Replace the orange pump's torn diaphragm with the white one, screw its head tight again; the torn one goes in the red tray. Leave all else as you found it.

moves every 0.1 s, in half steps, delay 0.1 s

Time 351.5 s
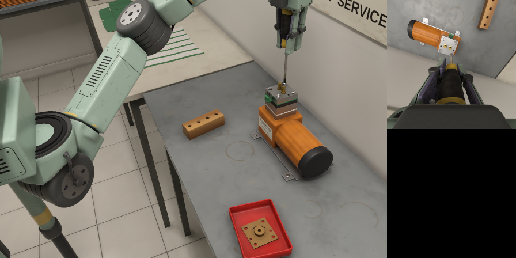C540 R545598436501600501437500578024e464578431

R502488501500470500500e502484489
R500486500500434500500e498480487
R498490499501398498500e496482491
R501498498500380500500e497488493
R502502501500380500500
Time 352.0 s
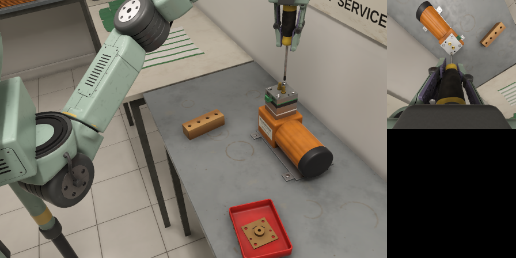C540 R545596436500600501405500531024e464575429

R500500500500380500500e497488493
R500498500501378498500
R500498500501376498500e495486492
R500500500500378500500
R500500500500376500500e496486491
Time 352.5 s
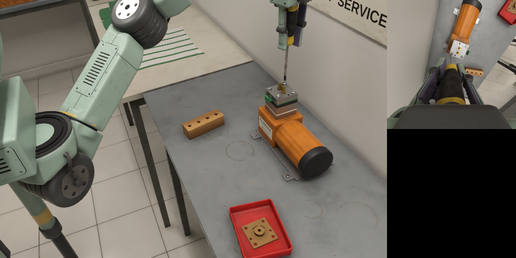C540 R545596436499600501430500429024e464572428

R500500500500376500500
R500498500501376498500
R500498500501380498500
R500500500500376500500
R500500500498378499500
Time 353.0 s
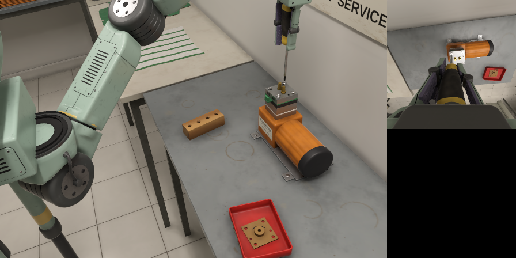C540 R545596436499600500535501406024e463569426

R500500500500380500500e501506503
R499500502500376500500
R500500500500376500500
R500500500501378498500
R500500500501380498500e497502505
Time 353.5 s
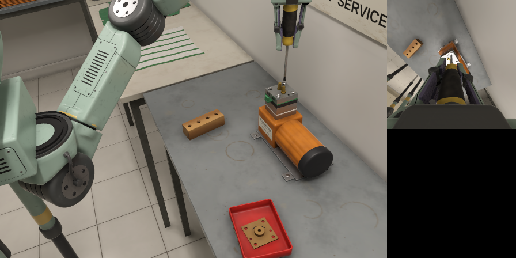C540 R545596436500600499600500490024e463569426

R500500500500386500500
R499510502500414500500
R498518499500452500500e496514514
R498514499500504500500e501524517
R500508500500546500500e504520512
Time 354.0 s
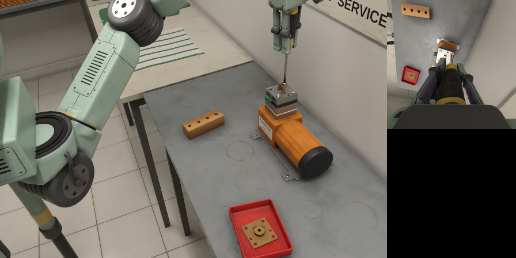C540 R545597436501600500580499560024e462570428

R502508501499586502500e506518509
R502508501499612502500e508516507
R502508501499622502500e509516505
R502508501499624502500e509516505
R502508501499626502500e509516505
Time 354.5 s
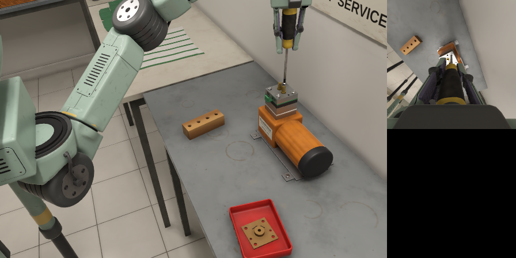C540 R545598436500600500598500478024e463574430

R500508500499626502500e506516506
R500508500499626502500e504514505
R500508500499626502500e502508504
R502508501499628502500e502504501
R502508501499624502500e502504501
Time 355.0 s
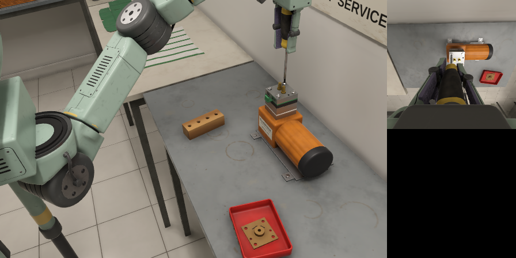C540 R545598436500600500522500402024e465577431

R500508500499626502500e501504503
R501508498500624500500e497504505
R500508500500626500500e497504505
R502508501499626502500e501504503
R502508501499626502500e501506503
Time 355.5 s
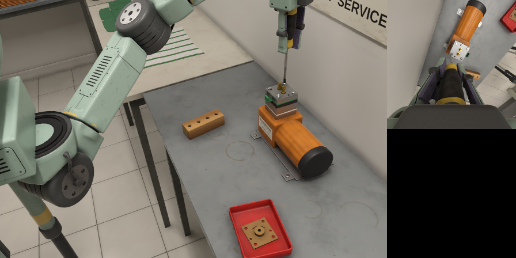C540 R545598436500600501422501438024e465577431

R502508501499626502500e501506503
R500508500500624500500e499506506
R500508500500626500500e496504507
R500508500499626502500e500506504
R502506501499614502500e502504501
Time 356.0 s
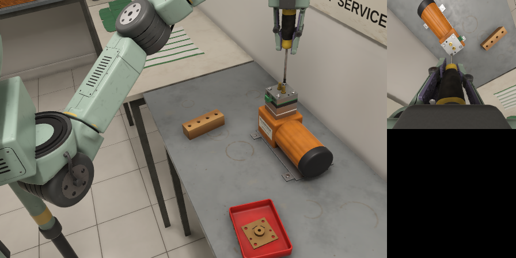C540 R545598436501600501410500544024e464578431

R502496501499562502500
R502488501499500502500e501484487
R501486498500440500500e497480489
R499492497501400498500e494484494
R500500500501380498500e496488495
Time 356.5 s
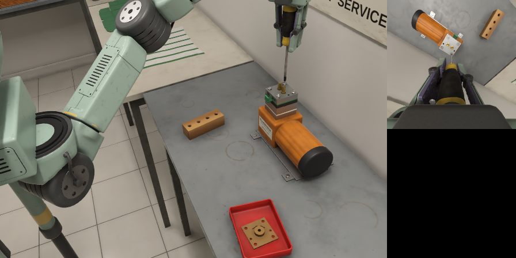C540 R545596436500600501414500551024e465575430

R499502502500380500500
R500498500500378500500e500488493
R501498498500380500500
R500498500500380500500e498486492
R502500501500376500500
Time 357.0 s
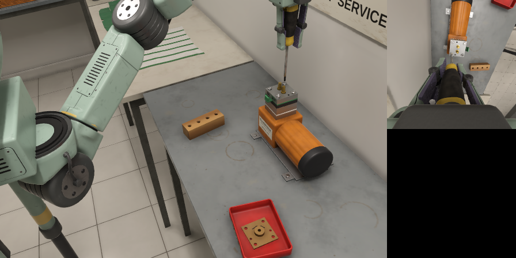C540 R545596436499600501416500446024e464573428

R500500500500376500500e494484491
R500500500501378498500
R499498502501376498500
R500498500500378500500
R500500500500378500500
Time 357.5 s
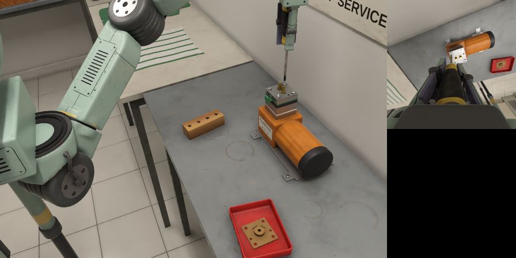C540 R545596436500600500513500401024e463569427

R500500500500378500500e499504502
R500500500500380500500
R500500500500376500500
R500500500501378498500e496500502
R499500502501376498500
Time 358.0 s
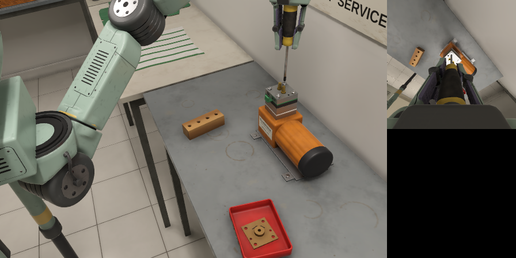C540 R545596436499600500595500468024e463569426

R499500502500378500500
R500500500500384500500e499502502
R499500497500426500500
R500500500500472500500
hold
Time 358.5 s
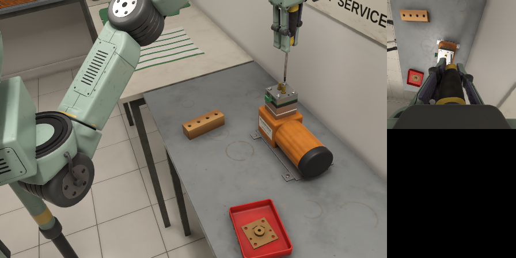C540 R545596436500600500585500553024e462570427

hold
R498510499500486500500
R498518499500480500500e493514515
R500514500500508500500e500522516
R500510500500546500500e504520512
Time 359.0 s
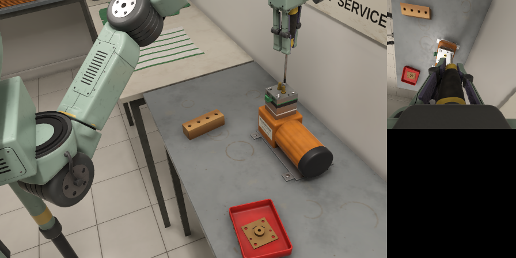C540 R545597436501600500581499559024e462570428

R502510501499584502500e506518509
R502508501499608502500e508518507
R502508501499620502500e508516507
R502508501499622502500e509516505
R502508501499622502500e509516505
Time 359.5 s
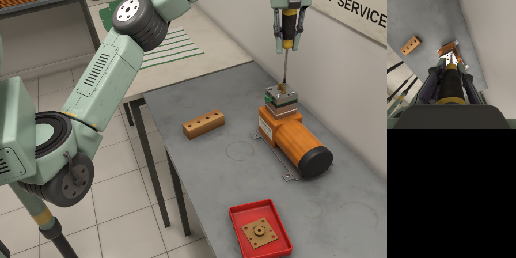C540 R545598436500600500598500478024e463574430

R500508500499626502500e506516506
R500508500499626502500e506514506
R500508500499624502500e502510504
R502508501499624502500e502506501
R502508501499626502500e502504501
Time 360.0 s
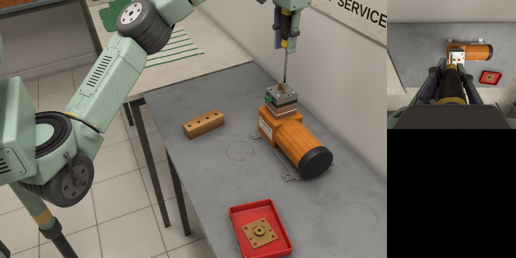C540 R545598436500600500522500402024e465577431

R500508500499624502500e501504503
R500508500499624502500e498504503
R500508500499624502500e498504503
R502508501499624502500e501504503
R502508501499624502500e501506503
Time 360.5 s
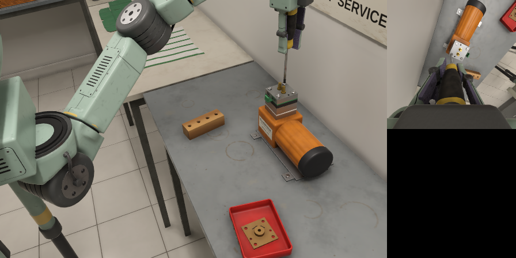C540 R545598436500600501422501438024e465577431

R500508500499624502500e500506504
R500508500500624500500e496506507
R500508500499626502500e497506505
R502508501499624502500e501506503
R502506501499614502500e501504503
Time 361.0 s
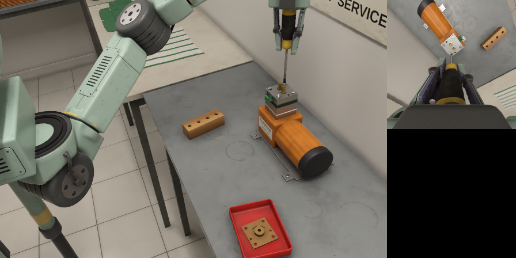C540 R545598436501600501410500543024e464578432

R502496501
R500488500500498500500e501486491
R500486500500438500500e497480486
R498492499501400498500e495482492
R500498500500382500500e497488493
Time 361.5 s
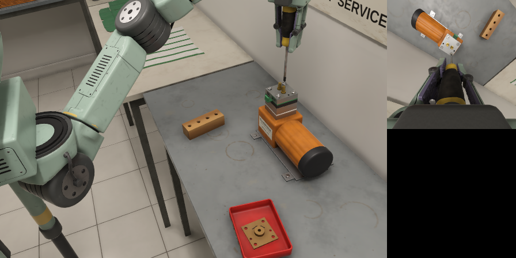C540 R545596436500600501414500551024e464576430

R500500500500378500500
R501500498500378500500e498488492
R500500500501376498500
R500498500501376498500e495486492
R500500500500378500500
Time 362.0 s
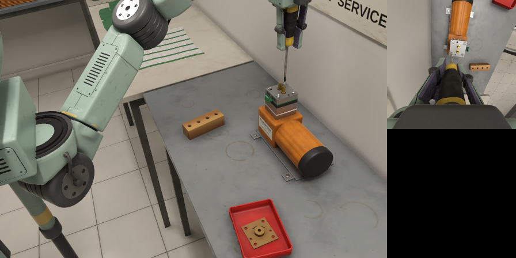C540 R545596436500600501416501446024e464573428

R500500500498376499500e498486492
R500500500498376499500
R499498502500376500500
R500498500500378500500
R500500500500378500500
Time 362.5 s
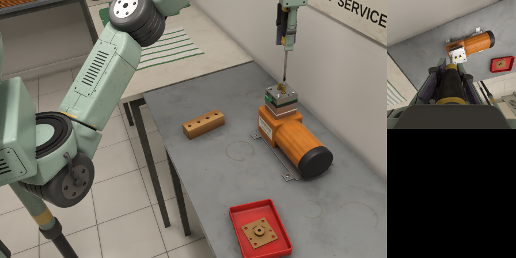C540 R545596436499600500513500401024e463570427

R500500500500380500500
R500500500500376500500
R500500500500376500500e500502504
R500500500500380500500
R499500502500376500500
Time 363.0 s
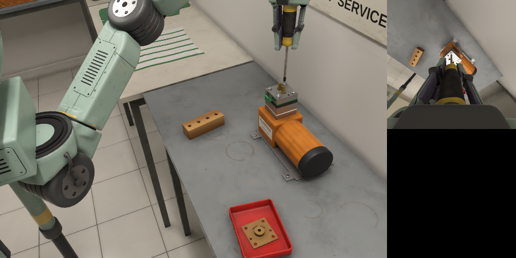C540 R545596436500600499595500468024e462569427

R500500500500378500500e498502503
R500500500501384498500
R500510500500416500500
R500518500500454500500e497514512
R500516500500504500500e504526516
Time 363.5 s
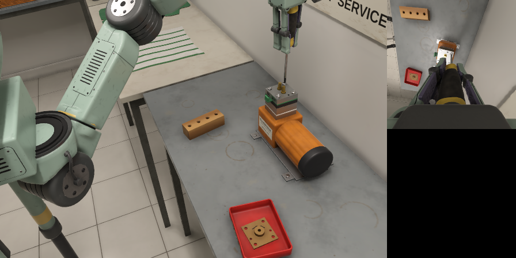C540 R545597436501600499582500558024e461569428

R500508500500546500500e506522513
R502508501499584502500e508518507
R502508501499610502500e509516505
R502508501499624502500e508518507
R500508500499626502500e508516507
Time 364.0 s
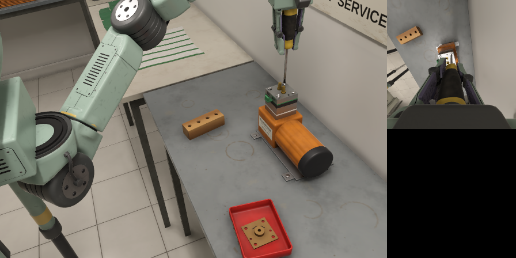C540 R545598436501600500600499500024e463574430

R500508500499626502500e508516507
R500508500499624502500e507516504
R502508501499626502500e507514504
R502508501499624502500e505510503
R500508500499626502500e502506504
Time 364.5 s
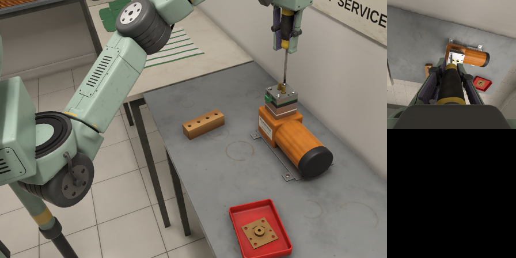C540 R545598436500600500543500410024e465577431

R501508498500626500500e499504502
R500508500500624500500e498504503
R502508501499622502500e502504501
R502508501501624503500e501504503
R500508500502624501500e500504504
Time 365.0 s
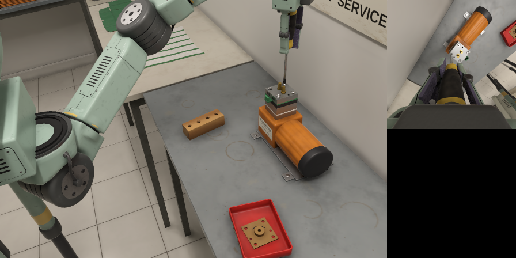C540 R545598436500600500438500421024e465577431

R500508500500626500500e496506507
R502508501499624502500e500506504
R502508501499626502500e501504503
R502508501499624502500e500506504
R502508501499626502500e500506504
